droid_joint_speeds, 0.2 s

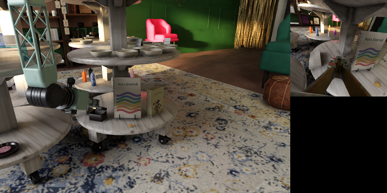R joints -61 105 76 -153 65 0, 596 745 275, 74 50 -44, 56 -83 0, 0. Torso joints 79. Base. Camera 209 -121 646, 59 72 -35, 77 -64 -1

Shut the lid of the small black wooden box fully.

[-0.03, 0.09, -0.07, 0.03, 0.02, 0.01, 1.00, 0.000, 0.000, 0.000, 0.00]
